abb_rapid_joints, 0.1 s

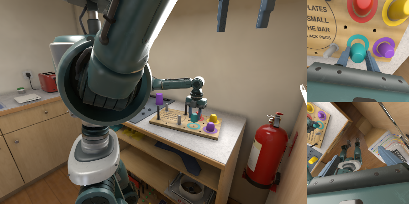R joints 157 39 -121 94 -40 105 -133, 360 -209 1374, 0 0 -100, 0 -100 0, 110. L joints 51 27 -55 83 54 -99 81, 509 167 921, 0 0 -100, 62 -79 0, 42. Torso joints 489. Base. Camera 53 -533 1341, 26 89 -37, 96 -29 -2
T_ROB_R: MoveAbsJ [157.3,39.1,-120.6,94.1,-40.5,104.6,-132.7], vmax, fine, tool0;
T_ROB_R: g_MoveTo 110.0;
T_ROB_L: MoveAbsJ [51.3,27.1,-54.7,83.3,54.0,-98.9,80.6], vmax, fine, tool0;
T_ROB_L: g_MoveTo 42.5;
Set_torso [488.7];
Set_base [0.0,0.0,0.0];

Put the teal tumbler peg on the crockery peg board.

T_ROB_L: MoveAbsJ [50.4,26.8,-55.1,82.3,53.3,-97.3,80.1], vmax, fine, tool0;
T_ROB_L: g_MoveTo 32.5;
